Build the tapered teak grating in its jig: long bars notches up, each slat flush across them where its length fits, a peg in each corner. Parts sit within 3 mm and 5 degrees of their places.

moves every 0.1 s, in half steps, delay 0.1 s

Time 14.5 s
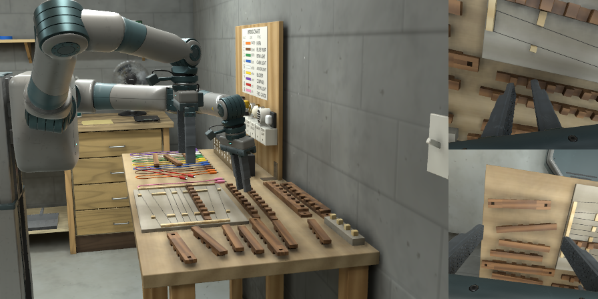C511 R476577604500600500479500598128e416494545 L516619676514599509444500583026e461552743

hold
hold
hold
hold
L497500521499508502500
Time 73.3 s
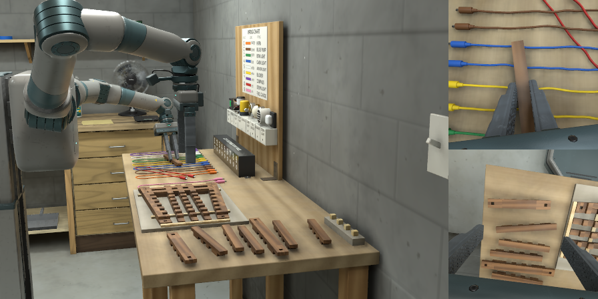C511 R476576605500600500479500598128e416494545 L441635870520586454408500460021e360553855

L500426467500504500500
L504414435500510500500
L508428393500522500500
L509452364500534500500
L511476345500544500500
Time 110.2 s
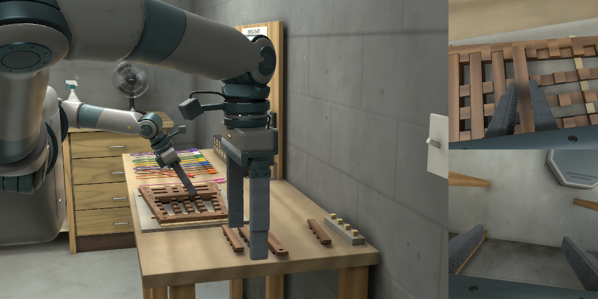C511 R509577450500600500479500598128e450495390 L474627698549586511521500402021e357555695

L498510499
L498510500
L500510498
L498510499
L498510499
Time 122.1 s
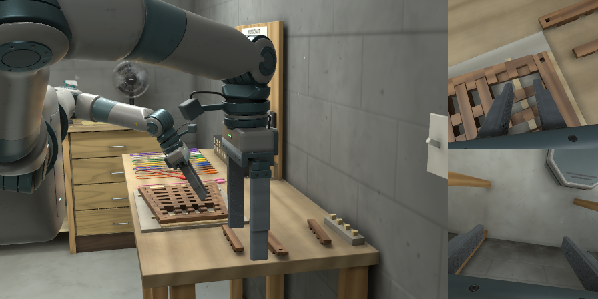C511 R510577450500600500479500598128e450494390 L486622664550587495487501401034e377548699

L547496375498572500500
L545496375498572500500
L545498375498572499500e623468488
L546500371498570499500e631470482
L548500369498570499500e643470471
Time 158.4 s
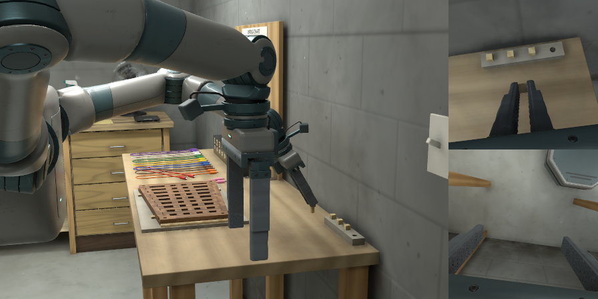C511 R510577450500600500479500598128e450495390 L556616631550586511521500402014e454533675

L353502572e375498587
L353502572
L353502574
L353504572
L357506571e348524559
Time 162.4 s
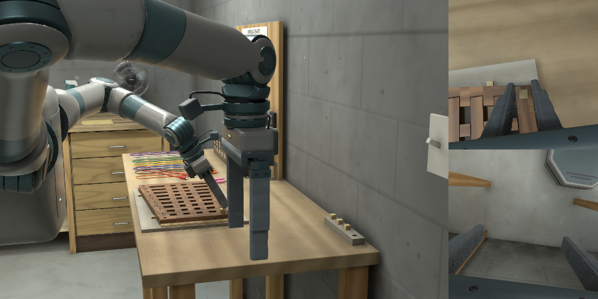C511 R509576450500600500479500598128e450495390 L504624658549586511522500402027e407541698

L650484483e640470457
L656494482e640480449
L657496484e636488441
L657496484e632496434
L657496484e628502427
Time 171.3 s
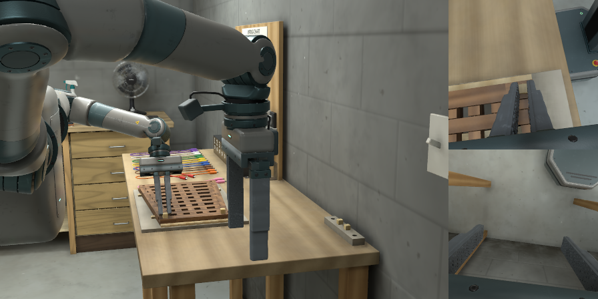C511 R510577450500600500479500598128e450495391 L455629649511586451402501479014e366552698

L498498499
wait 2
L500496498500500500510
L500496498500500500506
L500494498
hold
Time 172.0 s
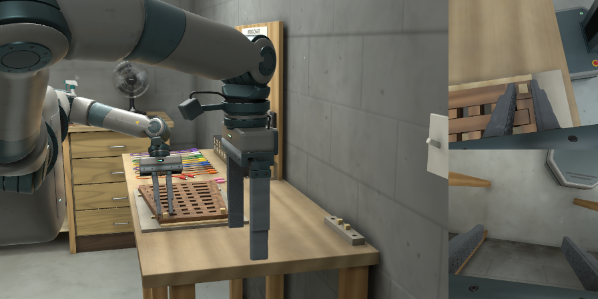C511 R510577450500600500479500598128e450495390 L455629649511586451402501479020e366552698

hold
L498494499
L503478497
L517460496500498500507
L555456488500490500500
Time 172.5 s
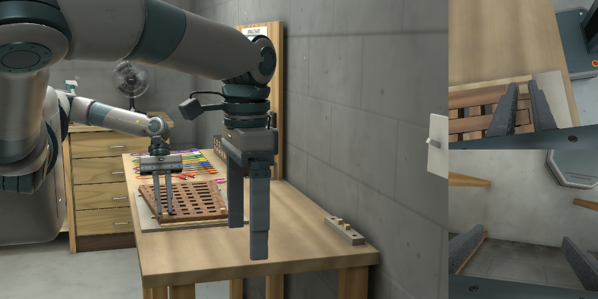C511 R510577450500600500479500598128e450495390 L456627648511586451402500479020e367551698

L594462479500480500500
L629476472500468500500
L649486469500460500500
L655494468500454498500e628476499
L657496467500448498500e630470492
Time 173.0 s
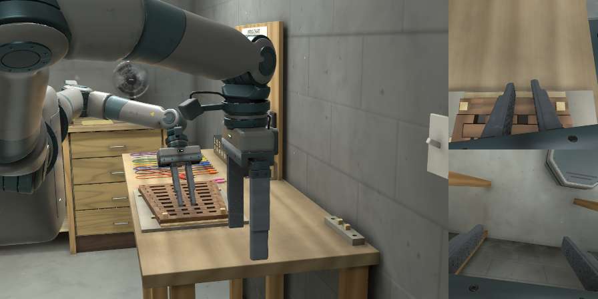C511 R510577450500600500479500598128e450495391 L479621644520587454408500460027e388547700

L657496469501444498500e630472486
L658496471501442498500e631476480
L658496471501442498500e635478471
L658498471500444498500e637476462
L656500472500444498500e642476450
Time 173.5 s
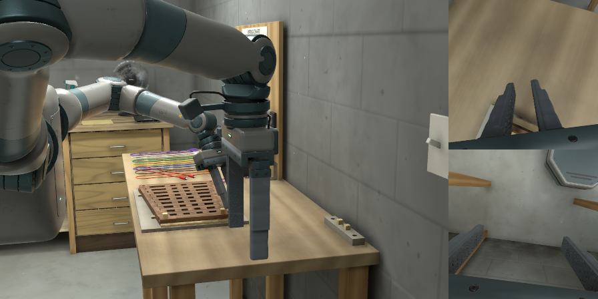C511 R510577450500600500479500598128e450495390 L513621638536587466431500427027e417541695

L656498473501442498500
L656496473501442498500
L656496473501442498500
L654496474501442498500e640494409
L654498474501444498500e634498401
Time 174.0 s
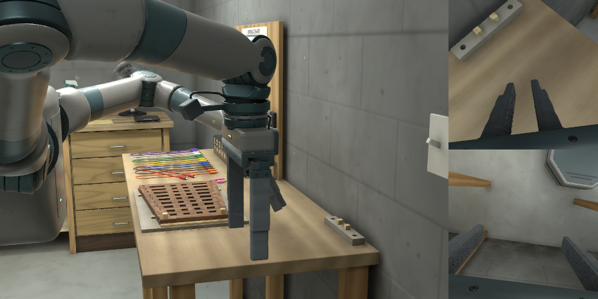C511 R510577450500600500479500598128e450495390 L547621632546587483467500406027e447538681

L652498474501448498500e631502389
L650500475501452498500e625514380
L635508479501452498500e616522376
L615516482501452498500e600524378
L578518491501458498500e571520404
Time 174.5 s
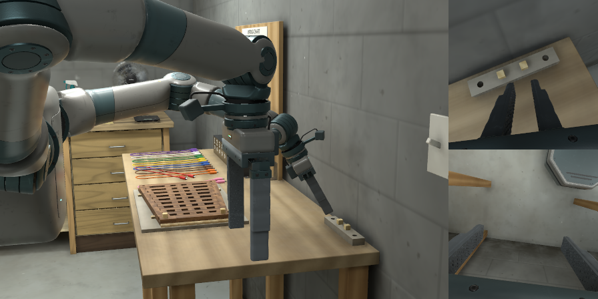C511 R510577449500600500479500598128e450495390 L579622627549587501503500400027e472540657

L543516498501466498500e542516436
hold
L501504506501490498500
hold
hold
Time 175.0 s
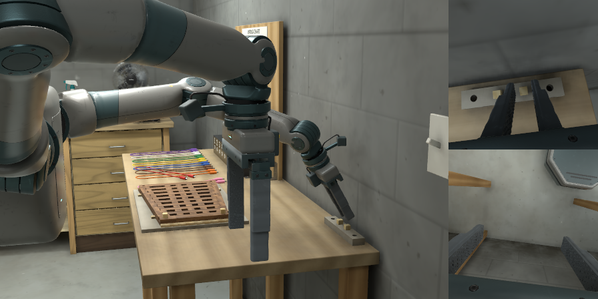C511 R510577449500600500479500598128e449495390 L587625626549587511522500402027e478541649

hold
L496512501
L496524501
L497532503
L497528503
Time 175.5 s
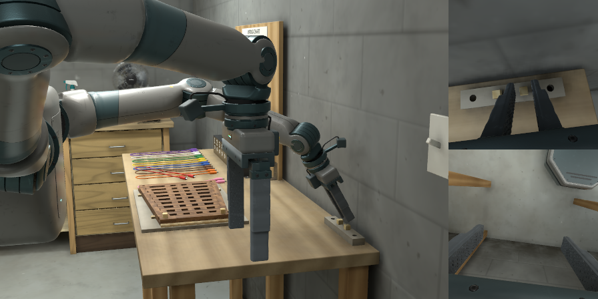C511 R510577449500600500479500598128e450495390 L587628626549586511522500402027e478543649

L499524502
L498522500
hold
L497506503500500500473
L497500503
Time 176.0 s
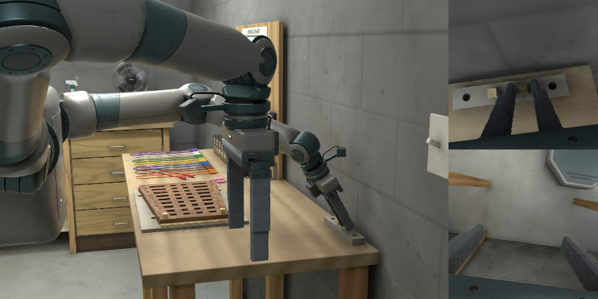C511 R510577449500600500479500598128e450495390 L587633626549586511522500402027e478546648

hold
hold
L496496501
L496484501
L498470500
L498456500
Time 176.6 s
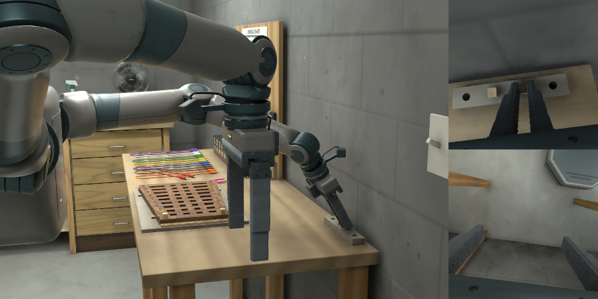C511 R510577449500600500479500598128e450495390 L587632626549586512522501402014e478545649

L495448503
L484438518
L468432539
L444442572
L422460600e426470591
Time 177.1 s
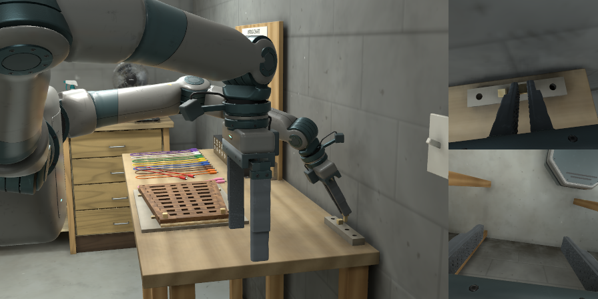C511 R510577449500600500479500598128e450495390 L584620630549586512522501402014e473538656

L408480620e412482600
L405490625e405490598
L403496625e405494590
L405498623
L403500623
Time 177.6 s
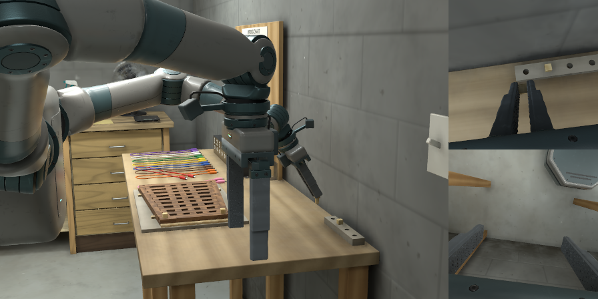C511 R510577450500600500479500598128e450495390 L565616655549586512522501402014e452534677

L405498625
L403498625
L403500625e393512558
L403500623e393508549
L405498623
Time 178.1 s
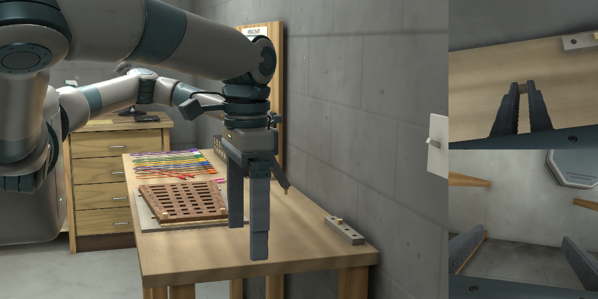C511 R510577450500600500479500598128e450495390 L544616681549586511522500402014e427537691

L405498623
L405498623
L405498625
L405498625
L405498623e415516515
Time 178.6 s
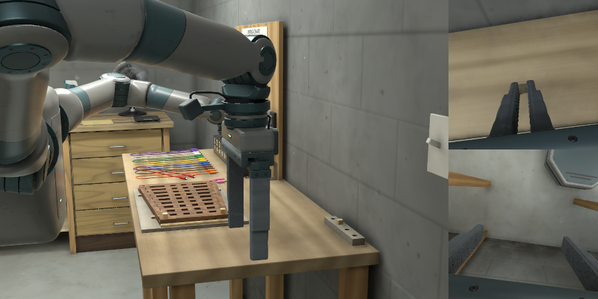C511 R509576450500600500479500598128e450495390 L524616708549586511522500402014e405541698

L405498623e422516511
L405496623e434514508
L405498623e441512504
L405500623
L406504620
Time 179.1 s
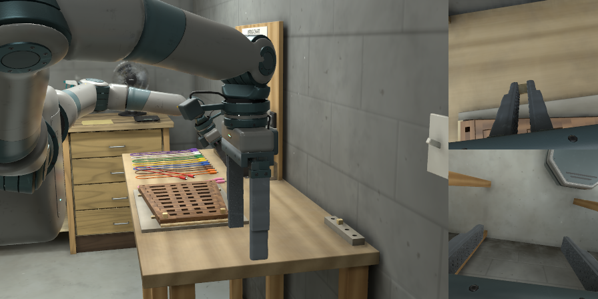C511 R509577450500600500479500598128e450495390 L504616735549586511522500402014e390544700

L413514612
L423524597
L445532569
L466536539
L483524516
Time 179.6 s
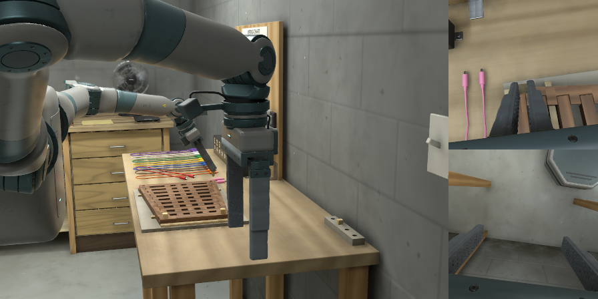C511 R509576450500600500479500598128e450495390 L487621756549587511522500402014e386547700

hold
L498500500
hold
L500498498
hold
hold
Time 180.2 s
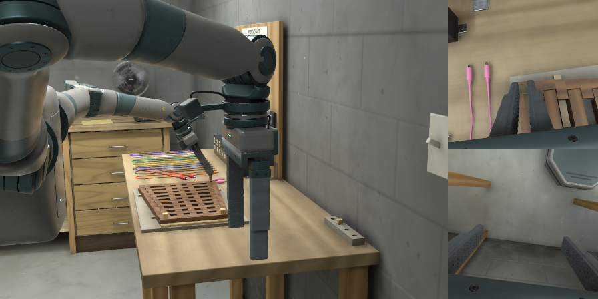C511 R510576450500600500479500598128e450495390 L486624757549587511522501402014e386548700

hold
L499496494
hold
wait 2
L500496498
L500500498500502498500
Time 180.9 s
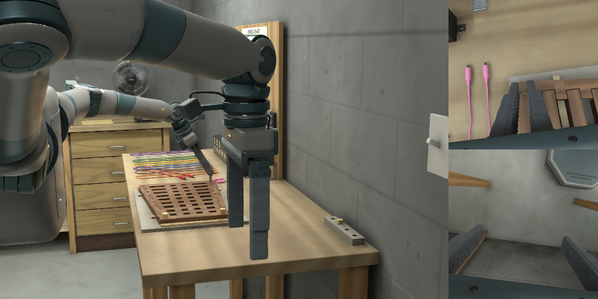C511 R510576450500600500479500598128e450495390 L486624757549587511522501402014e386548700

L502504500
L502508500
L501508498
L499508496
L497508497
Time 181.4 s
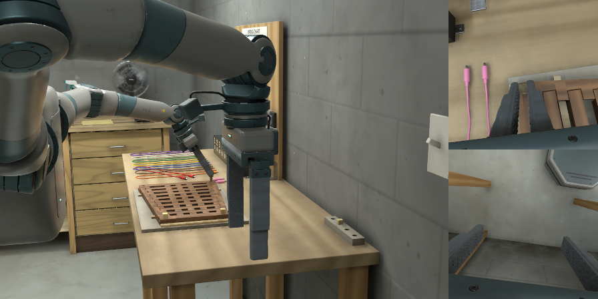C511 R510576450500600500479500598128e450495390 L487626757549586511521500402014e387548700

L497508497
L500510498
L500510498
L500510498
L498508499
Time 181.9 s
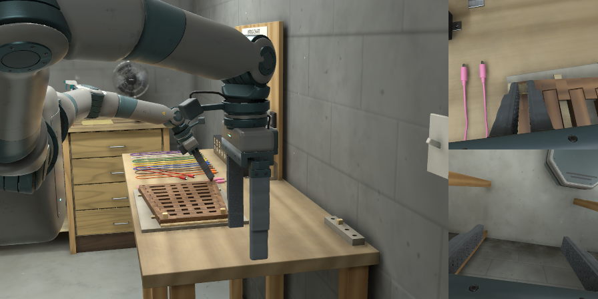C511 R510576450500600500479500598128e450495390 L487629757549586511521500402014e388549700

L498508499
hold
hold
hold
L500496498500500500510
L500494498500500500506
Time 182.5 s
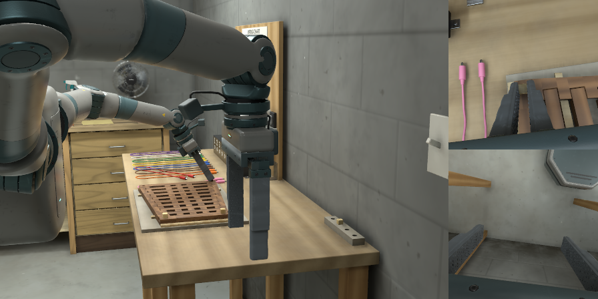C511 R509576450500600500479500598128e450495390 L487630757549586511521500402014e388549700

hold
hold
hold
L499490496
L502474493
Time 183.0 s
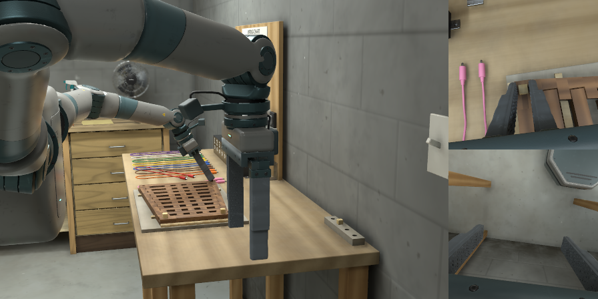C511 R509576450500600500479500598128e450495390 L487629757549586511521500402020e388549700

L512456483500500500507
L535452452
L562458419
L582474391e528482497
L594484380e545478497
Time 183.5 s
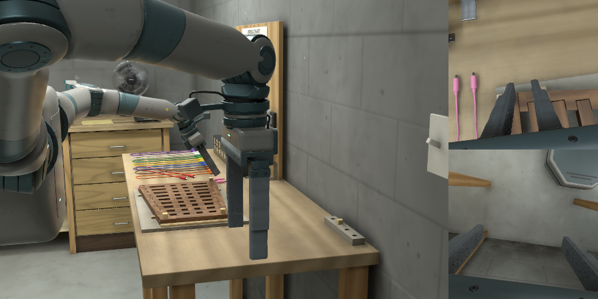C511 R509576450500600500479500598128e450495390 L496622746549586511521500402027e389547700

L599492374
L598496373
L598498373500500500500
L598498373
L600496372e598480482
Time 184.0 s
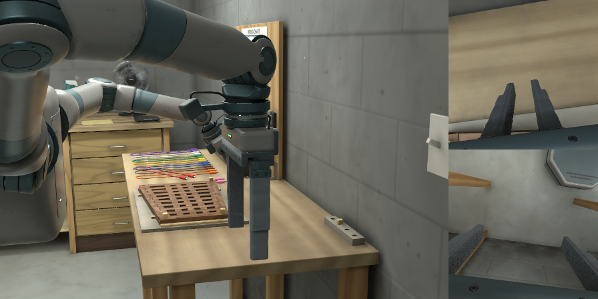C511 R510576450500600500479500598128e450495390 L518621719549586511521501402027e403543698

L600496372e605478476
L600496372500498500500e608478469
L598498373e610480462
L598496373e615482455
L598496373
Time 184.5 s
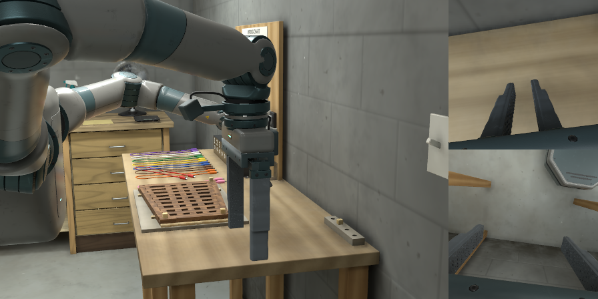C511 R510577450500600500479500598128e450495390 L540621692549587512522501403027e425538692

L598496373
L599498374
L599498374e617494425
L598498373
L600498372
